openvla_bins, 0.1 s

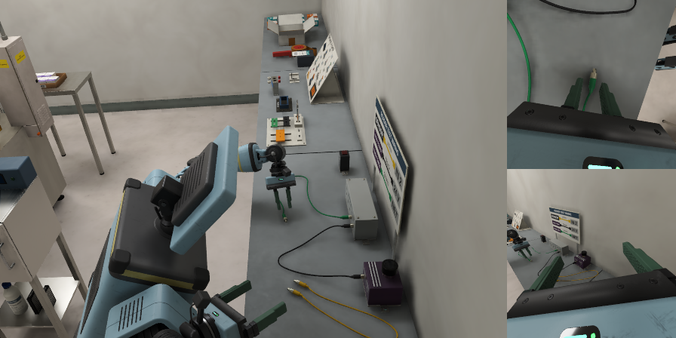R 17 262 908, 79 -34 50, 57 15 -81, 110. L 120 144 1733, 16 99 4, -98 16 -7, 32. Base. Camera 1163, -9 -82 -57

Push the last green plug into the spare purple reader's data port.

128 128 128 128 128 128 255 129 136 132 128 126 127 74 128 128 128
